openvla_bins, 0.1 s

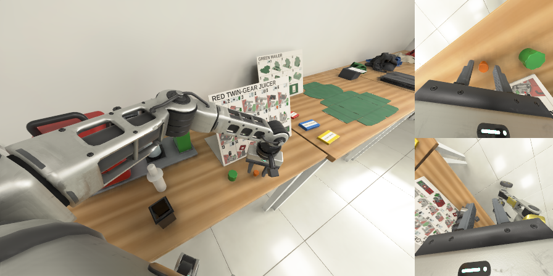R 390 4 215, -1 71 71, 12 70 -70, 38. L 197 134 552, 0 71 71, -95 -22 22, 44. Base. Head 18 45. Camera 512, 0 -71 -71

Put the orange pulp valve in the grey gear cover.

128 128 128 128 128 128 88 128 128 128 128 128 128 9 128 128 128 128 128
